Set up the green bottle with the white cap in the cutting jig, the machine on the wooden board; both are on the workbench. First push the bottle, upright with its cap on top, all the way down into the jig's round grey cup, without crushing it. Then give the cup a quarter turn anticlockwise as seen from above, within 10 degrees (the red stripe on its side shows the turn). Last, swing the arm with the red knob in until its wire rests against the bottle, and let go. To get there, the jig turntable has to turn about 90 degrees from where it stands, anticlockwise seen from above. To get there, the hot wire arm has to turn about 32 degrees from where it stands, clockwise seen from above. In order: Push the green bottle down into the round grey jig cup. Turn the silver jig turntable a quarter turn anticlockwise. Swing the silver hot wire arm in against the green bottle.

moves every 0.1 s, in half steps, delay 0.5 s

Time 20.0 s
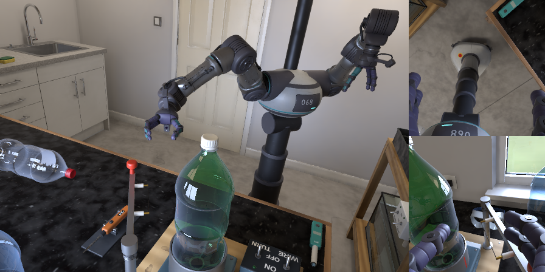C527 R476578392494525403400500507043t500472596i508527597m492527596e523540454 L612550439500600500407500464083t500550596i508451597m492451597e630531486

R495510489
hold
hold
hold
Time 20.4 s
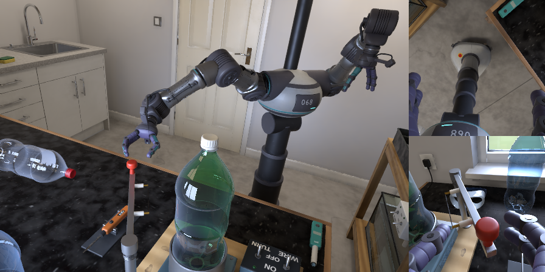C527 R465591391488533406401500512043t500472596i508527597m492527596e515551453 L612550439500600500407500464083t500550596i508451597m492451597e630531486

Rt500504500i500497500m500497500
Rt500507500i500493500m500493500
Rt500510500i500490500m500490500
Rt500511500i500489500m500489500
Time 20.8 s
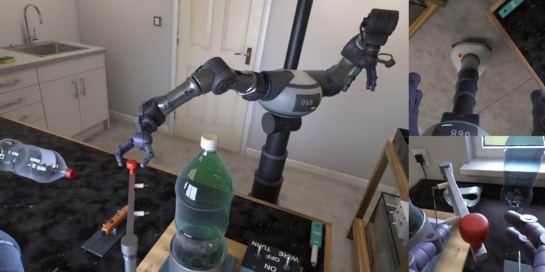C527 R464592390488533406401500513043t500473596i508527597m492527596e514553452 L612550439500600500407500464083t500550596i508451597m492451597e630531486

Rt500504499i500497499m500497499
Rt500501500i500499500m500500501
Ri500498500m500498500
Rt500502500i500499500m500499500
Rt500507498i500496499m500495499
Rt500511497i500493498m500493498
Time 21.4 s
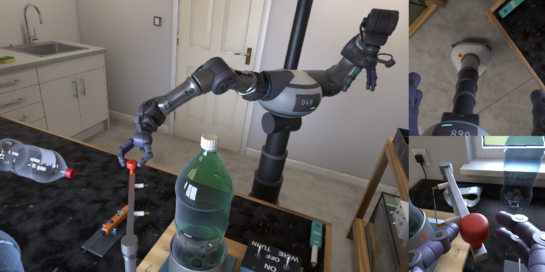C527 R464592390488533406401500513023t500483596i508517597m492517597e514553452 L612550439500600500407500464083t500550596i508451597m492451597e630531486

Rt500511496i500493498m500493498
Rt500511496i500493498m500493498
R509500502500506500500t500511496m500493498
R523500503500514500500
R540500503500520500500e551464482
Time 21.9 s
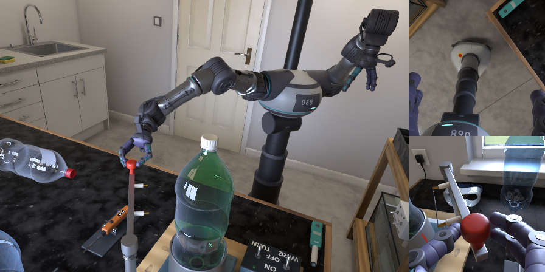C527 R465592390488533406401500513019t500484595i508514596m492514596e514553452 L612550439500600500407500464083t500550596i508451597m492451597e630531486

R556500503500528500500e571460477
R564498500500532500500t500510497m500492498e581464477
R565498497502534500500e588474480
R564500493500534500500e593488478
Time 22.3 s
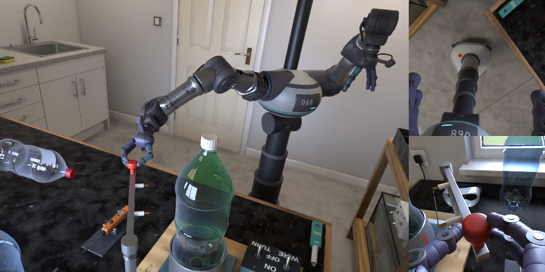C527 R467592390483533407402500518017t500485595i508513596m492514596e517550451 L612550439500600500407500464083t500550596i508451597m492451597e630531486

R565500487500534500500e600502479
R562500484500532500500e599514483
R556498483500530500500e592524489
R543500484500524498500
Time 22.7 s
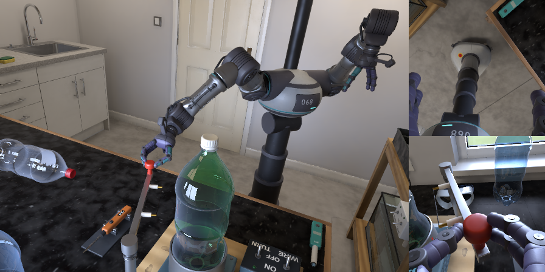C527 R479592390463533413408500539017t500486595i508513596m492514596e534543447 L612550439500600500407500464083t500550596i508451597m492451597e630531486

R528500487500516498500
R513500493
R503500497
hold
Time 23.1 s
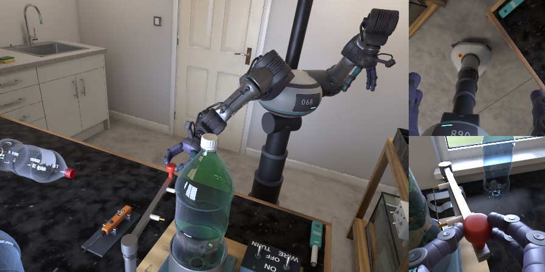C527 R493592388441533426421499562017t500486596i508514596m492514597e554545443 L612550439500600500407500464083t500550596i508451597m492451597e630531486

hold
R500498500t500505498i500496499m500496498
Rt500499500i500499500m500499500
R500496498i500501500m500501500
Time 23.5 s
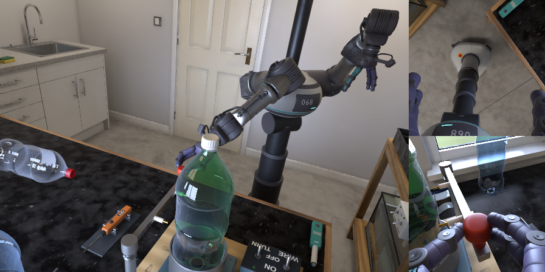C527 R495592386438534429425500566017t500486596i508514596m492514597e560547443 L612550439500600500407500464083t500550596i508451597m492451597e630531486

Ri500501500
R500496500t500499500i500502500m500501500
R501494504m500501500
R511488514t500495500i500505500m500505500
R523482528t500492500i500509500m500508500
R536474541t500489500i500512501m500510500
R545468551t500490500i500510501m500509500
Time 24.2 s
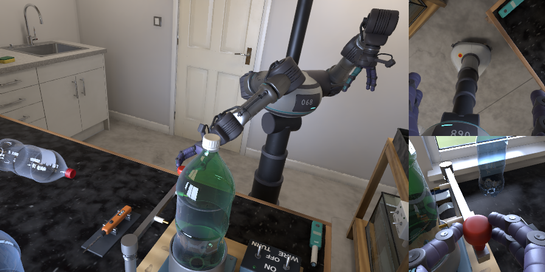C527 R495592386438534429425500566020t500484596i508515596m492516597e560547443 L612550439500600500407500464083t500550596i508451597m492451597e630531486

R548466555
R545466553i500503500
R537472545
R529478534
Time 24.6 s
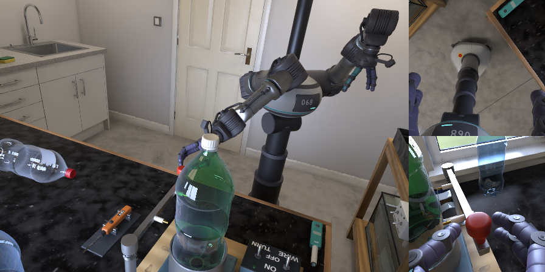C527 R499589390438534429424500566031t500479596i508521596m492521597e565542447 L612550439500600500407500464083t500550596i508451597m492451597e630531486

R517488519
R506496507
hold
hold
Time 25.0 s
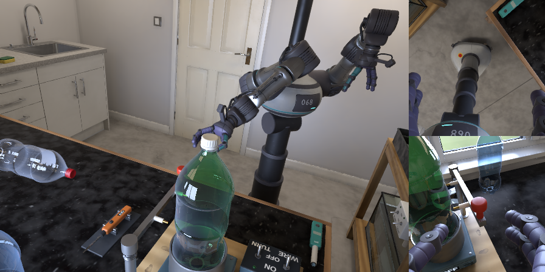C527 R508581402438533429424500566047t500471596i508528597m492529597e574534457 L612550439500600500407500464083t500550596i508451597m492451597e630531486

hold
hold
hold
hold
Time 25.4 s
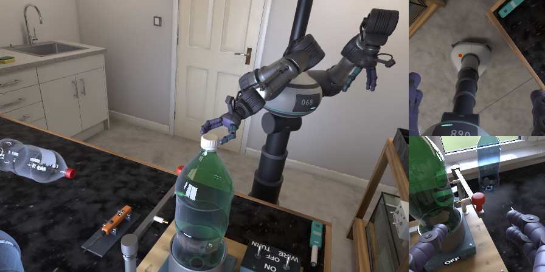C527 R511579405438534429425500566047t500470596i508529597m492529597e577533460 L612550439500600500407500464083t500550596i508451597m492451597e630531486

hold
hold
hold
hold
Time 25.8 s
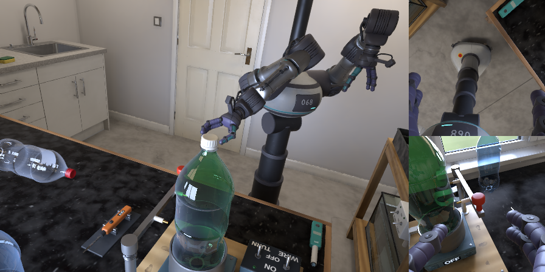C527 R511579405438534429425500566047t500470596i508529597m492529597e577533459 L612550439500600500407500464083t500550596i508451597m492451597e630531486

hold
hold
hold
hold
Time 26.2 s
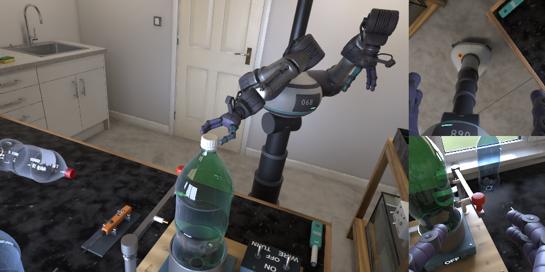C527 R511579405438534429425500566047t500470596i508529597m492529597e576533459 L612550439500600500407500464083t500550596i508451597m492451597e630531486

done
